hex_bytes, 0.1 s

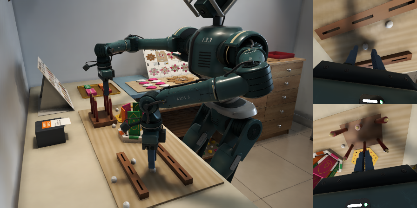R -252 363 1179, 0 100 1, -41 0 91, 4. L -19 461 717, 1 100 0, 10 0 99, 38. Base. Camera 1294, 0 34 94, 100 1 0

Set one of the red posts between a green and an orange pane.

8028027C0800800800FF0800800800800800800A75800800800
